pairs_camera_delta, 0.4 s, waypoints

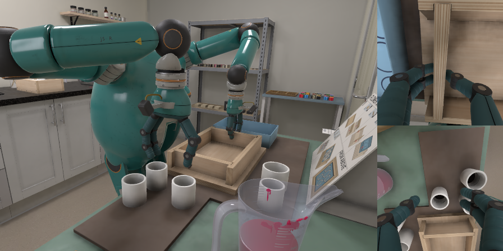R -41 64 506, -4 96 29, -86 -18 49, 71, tips 0 -45 145, 12 43 146, -12 43 146. L 177 36 933, 0 95 32, -52 27 -81, 11, tips 0 14 144, 12 -14 146, -12 -14 146. Base. Camera 1214, 3 -96 -28

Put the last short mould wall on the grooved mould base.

R: position x=+0 y=-1 z=+0 grip=+1 thumb thumb_x=+0 thumb_y=+0 thumb_z=+0 index index_x=+0 index_y=+0 index_z=+0 middle middle_x=+0 middle_y=+0 middle_z=+0 | L: position x=+4 y=+7 z=+0 rotation rx=+0.3 ry=-0.1 rz=+0.3 grip=-11 thumb thumb_x=+0 thumb_y=-29 thumb_z=-16 index index_x=+0 index_y=+25 index_z=-12 middle middle_x=+0 middle_y=+25 middle_z=-12 | base forward=+0 left=+0 turn_left=+0.0
